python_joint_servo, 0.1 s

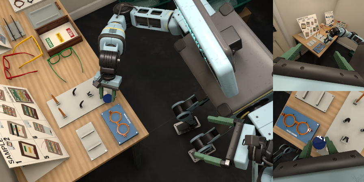R joints 101 52 -63 117 -103 80 11, 523 -190 62, 27 31 -91, 75 -66 0, 45. L joints 109 54 0 138 107 -94 32, 337 212 398, 59 -68 -42, -77 -63 -6, 110. Torso joints 320. Base. Camera 592 323 1122, -17 -41 -90, -90 43 -2
right.servo_j([1.760, 0.913, -1.103, 2.037, -1.796, 1.399, 0.193])
right.gripper.move(0.045)
left.servo_j([1.895, 0.938, 0.007, 2.401, 1.875, -1.642, 0.562])
left.gripper.move(0.110)
torso.move(0.320)
base.move(0.000, 0.000, 0.000)

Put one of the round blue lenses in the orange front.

right.servo_j([1.789, 0.771, -1.139, 2.033, -1.866, 1.440, 0.329])
right.gripper.move(0.042)
left.servo_j([1.894, 0.938, 0.007, 2.401, 1.876, -1.642, 0.562])
